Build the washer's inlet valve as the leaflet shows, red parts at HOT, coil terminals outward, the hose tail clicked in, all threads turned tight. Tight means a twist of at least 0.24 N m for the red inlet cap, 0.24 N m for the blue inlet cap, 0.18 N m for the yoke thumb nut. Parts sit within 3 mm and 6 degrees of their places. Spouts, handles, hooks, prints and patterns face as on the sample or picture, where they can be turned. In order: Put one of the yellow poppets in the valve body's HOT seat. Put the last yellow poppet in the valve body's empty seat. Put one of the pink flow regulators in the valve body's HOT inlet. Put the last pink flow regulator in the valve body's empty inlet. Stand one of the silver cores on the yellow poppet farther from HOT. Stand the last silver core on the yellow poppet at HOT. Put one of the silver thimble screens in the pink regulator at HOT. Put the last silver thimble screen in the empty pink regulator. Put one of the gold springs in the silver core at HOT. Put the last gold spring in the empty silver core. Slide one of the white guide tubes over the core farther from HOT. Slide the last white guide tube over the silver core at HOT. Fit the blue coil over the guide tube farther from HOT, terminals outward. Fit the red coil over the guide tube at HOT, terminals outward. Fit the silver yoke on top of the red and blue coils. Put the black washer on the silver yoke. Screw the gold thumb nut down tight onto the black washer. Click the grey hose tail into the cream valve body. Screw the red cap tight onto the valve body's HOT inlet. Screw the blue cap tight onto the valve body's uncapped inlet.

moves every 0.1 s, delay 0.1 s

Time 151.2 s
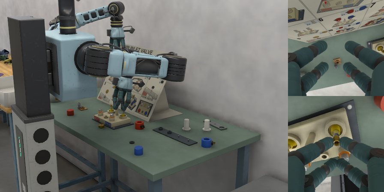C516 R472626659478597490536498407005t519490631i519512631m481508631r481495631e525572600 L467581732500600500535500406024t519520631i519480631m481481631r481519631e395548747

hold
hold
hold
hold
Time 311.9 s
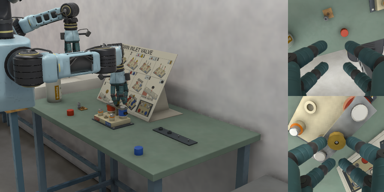C516 R473622668509600498522500598025t518480631i519522631m481511631r481492631e463562593 L416581702500600500535500406024t519520631i519480631m481481631r481519631e345548717

R498499495500523500500t500506499i500490498m500493497r500508496
R497499493500540500500t500504500i500495500m500496500r500502500
R495499492500554500500t500504500i500501500
R493499491500563500500t500498501i500501500
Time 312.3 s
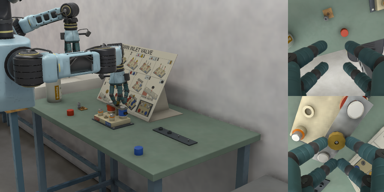C516 R473622667508600496541500591021t518482631i519520631m481508630r481495630e463562593 L416581702500600500535500406024t519520631i519480631m481481631r481519631e345548717

R492500492500567499500t500503499i500494498m500496498r500505498
R491500493500569499500t500508497i500485495m500488494r500513493
R490500495500570499500t500514494i500477491m500480489r500521488
R489499497500570500500t500514494i500478491m500480488r500521487
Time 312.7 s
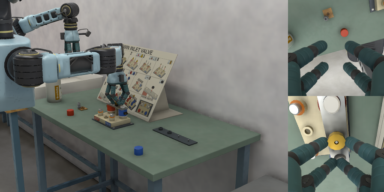C516 R471622665504600492590500543020t518483631i519519631m481507631r481495631e462563593 L416581702500600500535500406024t519520631i519480631m481481631r481519631e345548717

R489499498500570500500m500480489r500520488
R490499500500570500500
R490499502500570500500
R491499504500570500500e499507501
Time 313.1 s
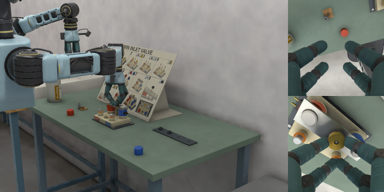C516 R467622665497600492595500468018t518484630i519518631m481506631r481496631e462564593 L416581702500600500535500406024t519520631i519480631m481481631r481519631e345548717

R493499505500570500500
R494499506500570500500
R496499507500570499500
R498499508500570499500
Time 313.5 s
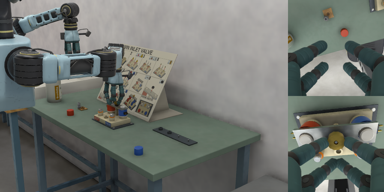C516 R465622667492600495554500416018t518483630i519518631m481506631r481496631e463565593 L416581702500600500535500406024t519520631i519480631m481481631r481519631e345548717

R500499508500570500500
R502499508500571500500
R503499507500571500500
R505499506500571500500
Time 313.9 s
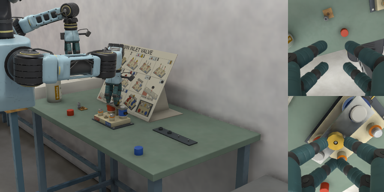C516 R465622671492600502472500404018t518483630i519517631m481506631r481496631e463566593 L416581702500600500535500406024t519520631i519480631m481481631r481519631e345548717

R507499505500570499500
R508499504500570499500
R509499502500570499500
R510499500500570500500
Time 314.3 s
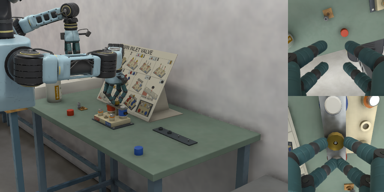C516 R467622673496600507413500450018t518483630i519517630m481506631r481496631e463566593 L416581702500600500535500406024t519520631i519480631m481481631r481519631e345548717

R510499498500571500500
R510499496500571500500
R509499494500571499500
R508499492500570499500
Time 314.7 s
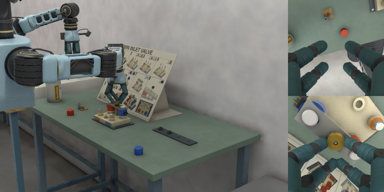C516 R470622674501600508401499515018t517483630i519517631m481506631r481496631e463565593 L416581702500600500535500406024t519520631i519480631m481481631r481519631e345548717

R507499491500569499500
R505499491500560499500
R503499492500548500500
R502499494500531500500
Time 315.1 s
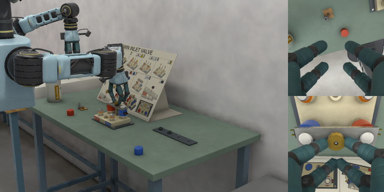C516 R473622672507600505445500583019t517483630i519518631m481506631r481496631e463565592 L416581702500600500535500406024t519520631i519480631m481481631r481519631e345548717

hold
hold
Rt502513495i499478491
Ri499478491
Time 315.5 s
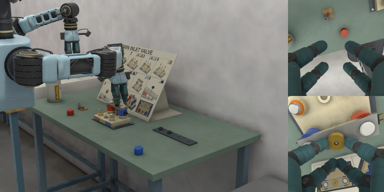C516 R473622671508600503468500595018t517483630i519518631m481506631r481496631e463565593 L416580702500600500535500406024t519520631i519480631m481481631r481519631e345548717

Ri499478491
Rt501510497i499484494m500485493r500515492
R499498498t500503499i500494498m500495498r500505498
Rt500499500i500501500m500501500r500499500
Rt500497500i500503500m500503500r500497500
R500498499500499500500t500495500i500505500m500505500r500495500
R499498500500489500500t500491500i500508500m500514500r500483500
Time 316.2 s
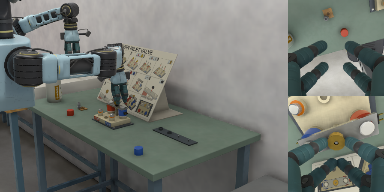C516 R473622671508600503469500595022t518481630i519520631m481509631r481494631e463565593 L416581702500600500535500406024t519520631i519480631m481481631r481519631e345548717

R498498502500476500500t500495500i500506500
R496498504500458500500t501500500i500501500
R494498505500443500500i500498500
R492499505501433500500i500497500
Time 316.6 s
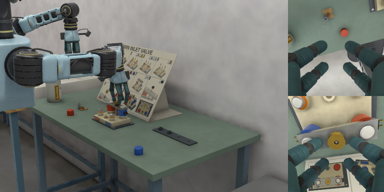C516 R473621672507600504450500586035t518475631i519526631m481521631r481479631e463564593 L416581702500600500535500406024t519520631i519480631m481481631r481519631e345548717

R490499504501428500500t500500501m500501500
R490499502501426500500
R489499500500426500500
R488499498500426500500
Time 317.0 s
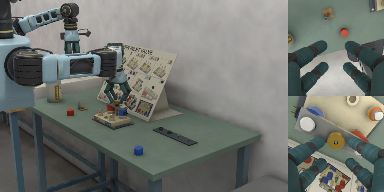C516 R470621674502600508404500529030t519477631i519523631m481523631r481477631e463565592 L416581702500600500535500406024t519520631i519480631m481481631r481519631e345548717

R489500496500425500500
R489500494500425500500
R491500492500425500500
R492499491500426501500
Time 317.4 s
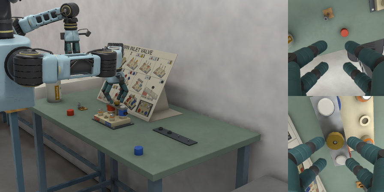C516 R467621673496600507414500450030t519477631i519523631m481523631r481477631e463565592 L416581702500600500535500406024t519520631i519480631m481481631r481519631e345548717

R494499489500426501500
R496499488501425501500
R499499488501425501500
R501499488501425500500
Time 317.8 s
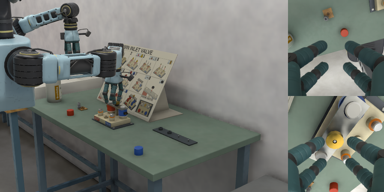C516 R464621670492600502477500403030t519477631i519523631m481523631r481477631e463565593 L416581702500600500535500406024t519520631i519480631m481481631r481519631e345548717

R503499488500426500500
R505499489500426500500
R507499490500426500500
R508499492500425500500
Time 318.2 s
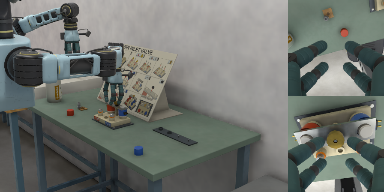C516 R465621667493600495555500417030t519477631i519523631m481523631r481477631e463564593 L416581702500600500535500406024t519520631i519480631m481481631r481519631e345548717

R509500494500427500500
R508500495500436500500
R507501497500450500500
R504500498500468500500
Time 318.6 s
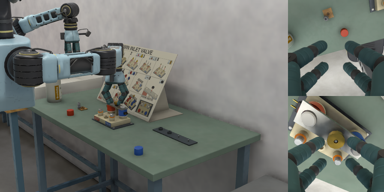C516 R468621665499600491598500481030t519477631i519523631m481523631r481477631e463564593 L416581702500600500535500406024t519520631i519480631m481481631r481519631e345548717

R502500498500483500500
hold
hold
hold
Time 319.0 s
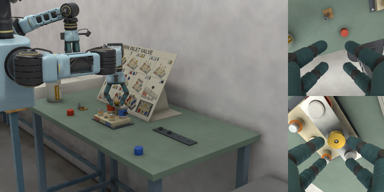C516 R469621665501600491600500509030t519477631i519523631m481523631r481477631e463563593 L416581702500600500535500406024t519520631i519480631m481481631r481519631e345548717

hold
R500500499t500506500i500494500m500495500r500505500
Ri500490500
Rt500506500i500493500m500495500r500505500
Rt500506500i500501500m500495500r500506500
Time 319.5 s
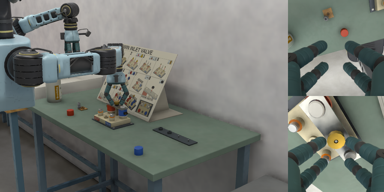C516 R469621665501600491600500509023t519481632i519519631m481520631r481480631e463563593 L416581702500600500535500406024t519520631i519480631m481481631r481519631e345548717

R499500498t500501500i500501500m500495500r500505500
Rt500507497i500489496m500491497r500509497
Rt500519491i500469485m500475487r500525487
Rt500528484i500457472m500463474r500536474
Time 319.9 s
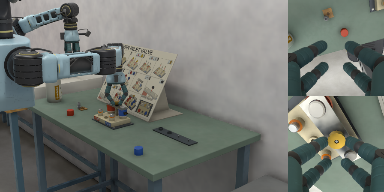C516 R469621665501600491600500509022t519482632i519520632m481515631r481485631e463563593 L416581702500600500535500406024t519520631i519480631m481481631r481519631e345548717

Rt500529483i500456470m500468476r500532476
R499499499500502500500t500529483m500471478
R498499499500509500500t500530483i500455468m500470477r500530477
R497499499500519500500t500530482i500454466m500469476r500530476
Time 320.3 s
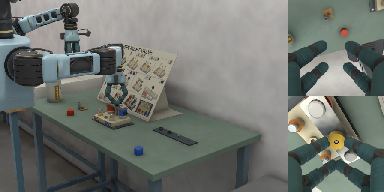C516 R469622665501600491600500509017t518485630i519517631m481505627r481495626e463563593 L416581702500600500535500406024t519520631i519480631m481481631r481519631e345548717

R495499499500534500500
R493499500500546500500
R492499501500555500500
R492499503501557500500
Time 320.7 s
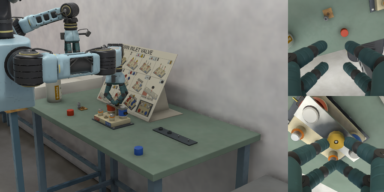C516 R468622665499600491598500480016t517485630i519517631m481505626r481495626e462564593 L416580702500600500535500406024t519520631i519480631m481481631r481519631e345548717

R494499505501551500500t503530482i500456467
R496499505501541500500t503530483i499457469m500470477
R499499504501527500500
Rt503529483i499458469m500471477r500529477
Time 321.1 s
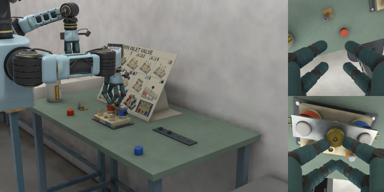C516 R465622665494600493573500431014t516485630i519515631m481505627r481495626e463565593 L416580702500600500535500406024t519520631i519480631m481481631r481519631e345548717

Rt503529484i499458470m500471478r500529478
Rt503528484i499458470
Ri499459470
Ri498459471m500472479r500528479
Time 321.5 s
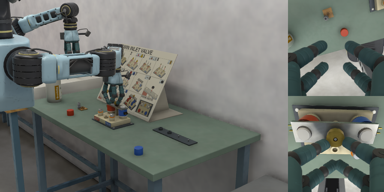C516 R464622666493600494564500424014t516485630i519515631m481505627r481495627e463565593 L416580702500600500535500406024t519520631i519480631m481481631r481519631e345548717

Rt502522489i498467480m500478485r500522485
Rt501508497i499488495m500492496r500508496
Rt500499500i500501500m500501500r500499500
Rt500497500i500503500m500503500r500497500
Rt501495500i500504500m500505500r500495500
Rt502494500i500506500m500511502r500489502
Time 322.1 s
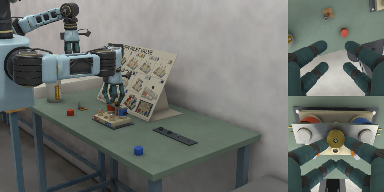C516 R465622666493600494564500423021t515481631i519519631m481507627r481492627e463565593 L416581702500600500535500406024t519520631i519480631m481481631r481519631e345548717

R500499499t502494500m500512503r500488503
Rt502497500i500503500m500511503r500489503
Rt502500500m500508502r500493502
R499496498r500495501
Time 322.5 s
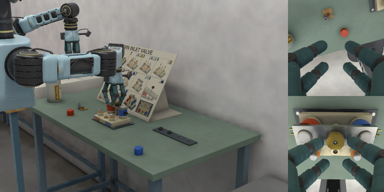C516 R465622666493600495563500423031t518476631i519523631m481519630r481481630e463565593 L416581702500600500535500406024t519520631i519480631m481481631r481519631e345548717

R499493499m500503501r500497501
R499486499
R499481499
R500480498
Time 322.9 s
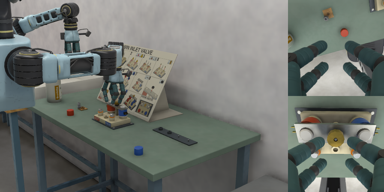C516 R465619667493600495563500423030t519477631i519523631m481522631r481477631e463564593 L416581702500600500535500406024t519520631i519480631m481481631r481519631e345548717

R500484498
R500490498
hold
hold
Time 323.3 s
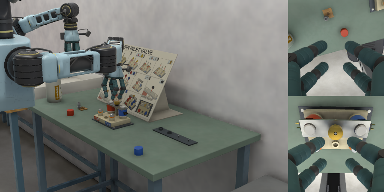C516 R465615666493600495563500423030t519477631i519523631m481523631r481477631e463561593 L416581702500600500535500406024t519520631i519480631m481481631r481519631e345548717

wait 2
R499501498
R499503498
R500507498
R500511499
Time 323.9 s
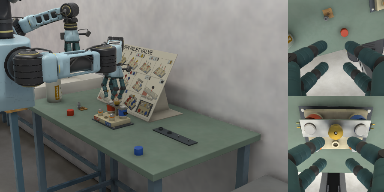C516 R465615666493600495563500423030t519477631i519523631m481523631r481477631e463561593 L416581702500600500535500406024t519520631i519480631m481481631r481519631e345548717

R500514499
R499515499
R499513498
R499509498
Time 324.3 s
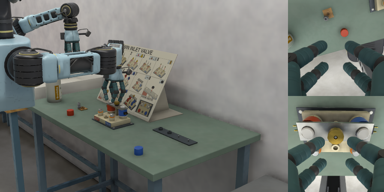C516 R465619667493600495563500423030t519477631i519523631m481523631r481477631e463563593 L416581702500600500535500406024t519520631i519480631m481481631r481519631e345548717

R500505498
hold
hold
hold
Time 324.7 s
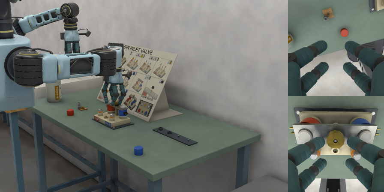C516 R465621666493600495563500423030t519477631i519523631m481523631r481477631e463564593 L416581702500600500535500406024t519520631i519480631m481481631r481519631e345548717

hold
R499500499t500510500i500490500m500490500r500510500
Rt500507499i500488497m500488497r500512497
R499501499t500503500i500496500m500496500r500504500
Rt500498500i500501500m500496500r500504500
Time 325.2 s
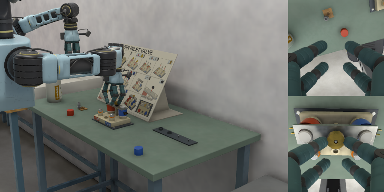C516 R465621667493600495563500423020t519482631i519518631m481515630r481485630e463564593 L416581702500600500535500406024t519520631i519480631m481481631r481519631e345548717

R500500498t500513496i500481493m500484494r500516494
Rt500525488i500464480m500468481r500533481
Rt500532481i500456468m500461469r500539469
Rt500531482m500469474r500531474
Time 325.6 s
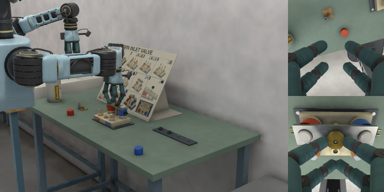C516 R465622666493600495563500423017t519483630i519516630m481505627r481495627e463565593 L416581702500600500535500406024t519520631i519480631m481481631r481519631e345548717

Ri500456468m500469475r500531475
R500499498500501500500
R499499499500508500500
R499499500500515500500
R498499501500520500500
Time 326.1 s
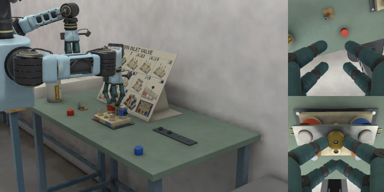C516 R465622667493600495562500421016t519484630i519516630m481505627r481495627e463565593 L416581702500600500535500406024t519520631i519480631m481481631r481519631e345548717

R498499501500521500500
R499499500500516500500
R499499499500510500500
hold
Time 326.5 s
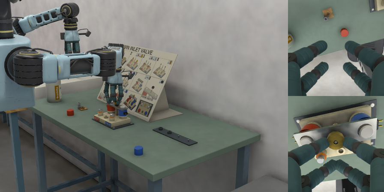C516 R465622667492600496544500410016t518484630i519516630m481505627r481495627e462565593 L416581702500600500535500406024t519520631i519480631m481481631r481519631e345548717

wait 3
Rt501516493i500474487m500482489r500518489
Rt501500500i500499500m500499500r500499500
Rt500498500i500502500m500502500r500498500
Rt500497500i500504500m500504500r500496500
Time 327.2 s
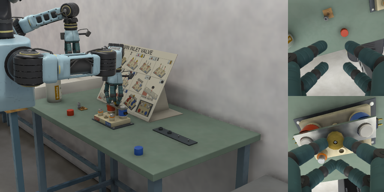C516 R465622667492600496542500409019t517482630i519517631m481506627r481494627e463565593 L416581702500600500535500406024t519520631i519480631m481481631r481519631e345548717

Rt500497500i500504500m500504500r500497500
hold
hold
Rm500507502r500492502
Rt501500500i500501500m500510502r500490502
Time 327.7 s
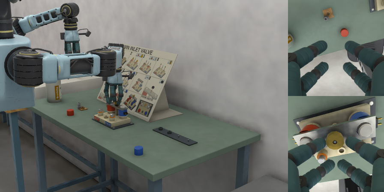C516 R465622667492600496541500409027t517478630i519521631m481510627r481490627e463565593 L416581702500600500535500406024t519520631i519480631m481481631r481519631e345548717

Rt501499501i500501500m500511503r500489503
R499498499
R500495499m500505502r500495502
R500490499i500501500m500503501r500497501
